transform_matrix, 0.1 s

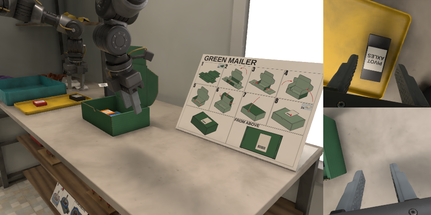R 447 -240 140, 35 12 -93, -5 -99 -14, 40. L 584 429 79, -1 18 -98, 100 8 0, 58. Base. Camera 22 -817 354, 65 70 -29, 73 -69 0
right matrix: 0.937 -0.046 0.345 0.447 -0.091 -0.989 0.116 -0.240 0.336 -0.140 -0.931 0.140; gripper: 0.040
left matrix: -0.078 0.997 -0.010 0.584 0.981 0.078 0.179 0.429 0.179 0.004 -0.984 0.079; gripper: 0.058
base: 0.000 0.000 0.000

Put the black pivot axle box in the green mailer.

left matrix: -0.068 0.998 -0.015 0.584 0.983 0.069 0.172 0.427 0.173 -0.003 -0.985 0.063; gripper: 0.053
